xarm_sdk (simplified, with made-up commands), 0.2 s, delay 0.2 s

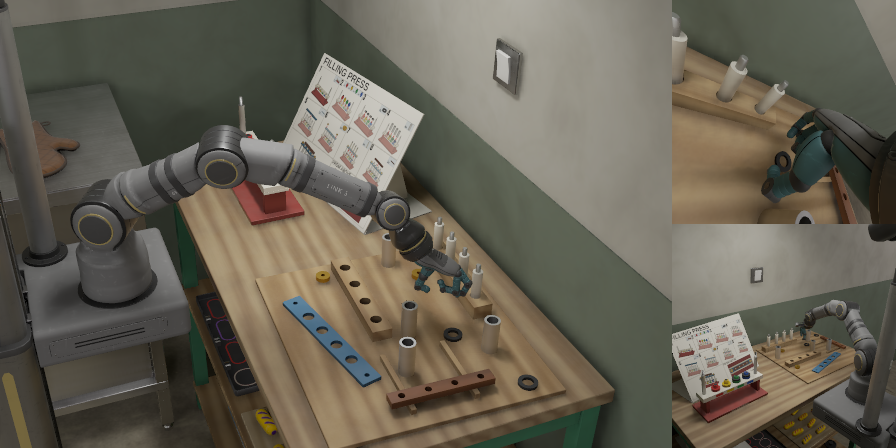R 638 -229 70, 2 4 -100, 82 -58 -1, 30, tips 13 10 91, 13 68 91, 5 37 62. Base. Camera -32 -1399 1085, 30 79 -54, 93 -36 0
arm.set_servo_cartesian([638.0, -229.2, 70.3, -179.5, -2.3, 54.6])
arm.set_gripper_position(314)
arm.move_thumb(13.1, 10.2, 90.7)
arm.move_index(12.9, 68.5, 91.1)
arm.move_middle(5.2, 36.6, 62.3)
base.move(0.0, 0.0, 0.0)

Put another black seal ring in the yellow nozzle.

arm.set_servo_cartesian([640.6, -284.2, 27.3, -180.0, -0.3, 54.6])
arm.set_gripper_position(315)
arm.move_thumb(13.5, 10.1, 91.2)
arm.move_index(12.6, 68.4, 91.0)
arm.move_middle(5.3, 36.6, 62.4)
base.move(0.1, 0.0, 0.0)
